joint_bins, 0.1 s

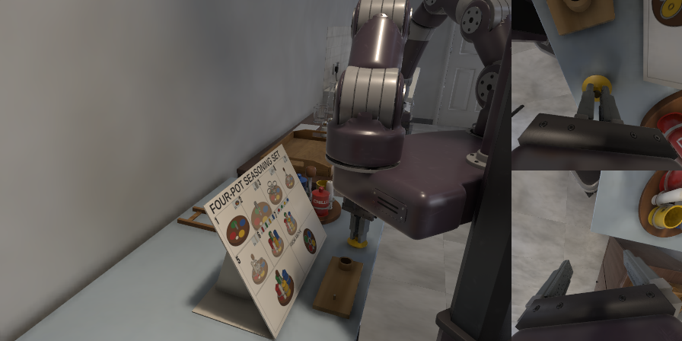R joints 11 36 20 98 0 26 14, 449 -263 200, 0 0 -100, 43 90 0, 94. L joints -45 41 58 82 -2 0 -26, 265 -14 30, 0 0 -100, 95 30 0, 15. Torso joints 840. Base. Camera -434 629 582, 84 -39 -37, -42 -91 1

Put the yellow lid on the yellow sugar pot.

128 127 131 126 128 128 128 255 129 118 122 141 129 131 126 29 128 128 128 128
